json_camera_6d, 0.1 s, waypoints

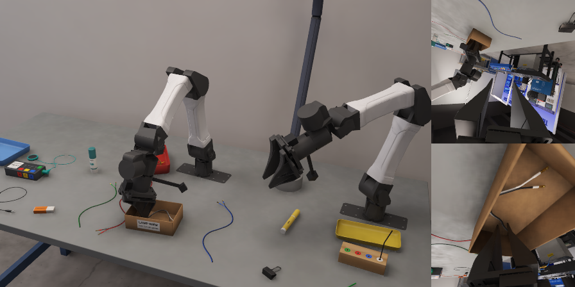R -216 218 1373, -32 90 30, 42 41 -81, 16. L 146 100 1215, -86 52 1, 29 50 -82, 40. Camera 830, 1 -90 -45
{"right": {"position": [-0.216, 0.218, 1.373], "rotation": [0.850, 0.134, 0.510, 0.420, 0.413, -0.808], "gripper": 0.016}, "left": {"position": [0.146, 0.100, 1.215], "rotation": [0.429, 0.696, 0.576, 0.288, 0.498, -0.818], "gripper": 0.040}}

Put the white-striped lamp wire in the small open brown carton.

{"right": {"position": [-0.212, 0.210, 1.374], "rotation": [0.853, 0.123, 0.506, 0.421, 0.411, -0.809], "gripper": 0.016}, "left": {"position": [0.146, 0.100, 1.215], "rotation": [0.432, 0.694, 0.576, 0.288, 0.499, -0.817], "gripper": 0.040}}
